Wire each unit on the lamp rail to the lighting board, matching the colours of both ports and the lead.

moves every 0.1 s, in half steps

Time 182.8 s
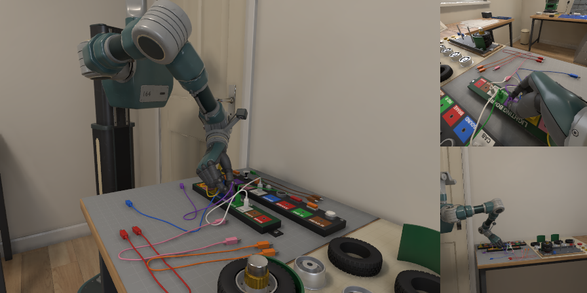C512 R504562413545580460437496422000t515539624i516557625m507545563r490543556l478542551e466472404

R498498504
R498498504500500500500t503522491i504478491r499500499
Rt502517493i503483493
Rt502519493i503481493
Rt502513495i503486495m500500502r500499502l500499501
Rt501501499i501496499m500500504r500499504l501499503
Rt500494500i499504500m500497508r501497507l501498507
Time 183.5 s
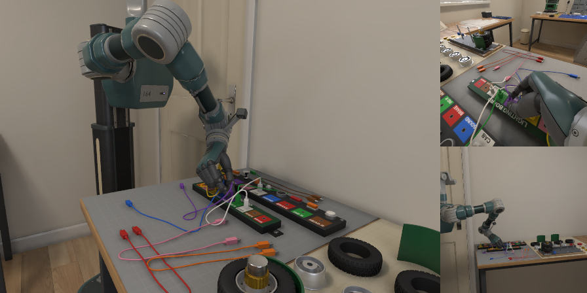C512 R504562413545580460437496422000t515538624i517558626m507545565r490542558l478541552e466472404

Rt500493501i499505500m499499509r500498508l500499505
Rt500493501i499504500r500499507
Rt500497500r500500505l500500502
Rr500500504
Rt500501500i500499500m500500501r500500503l501500502
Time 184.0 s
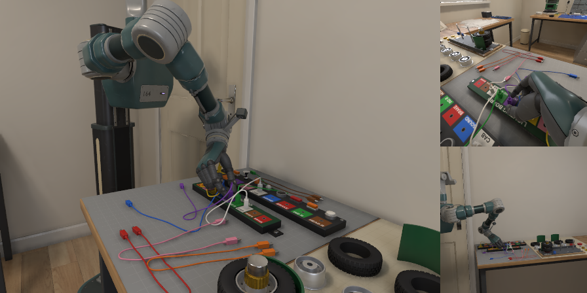C512 R504562413545580460437496422008t515531624i515563626m506544573r490540567l478539558e466472404

R500498500
R498494501
R490484510r500500499
R481472518r500500498
R476464522502502503500
